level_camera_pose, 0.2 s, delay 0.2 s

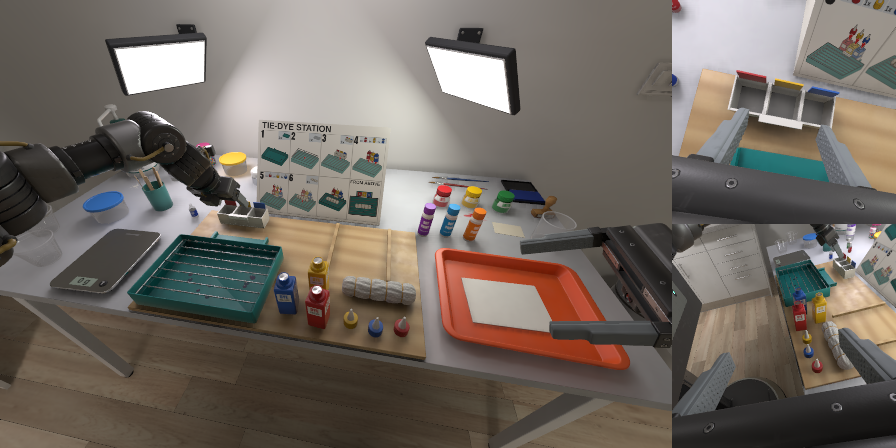R 251 258 194, -88 42 23, 24 -3 97, 110. L -300 443 616, 9 85 51, 98 1 -18, 72. Camera 559, 0 65 76, 100 0 0
R563565299412542523524497597110 L425611404509585551598501482072

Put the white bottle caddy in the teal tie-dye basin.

L426623411509585551599500484072
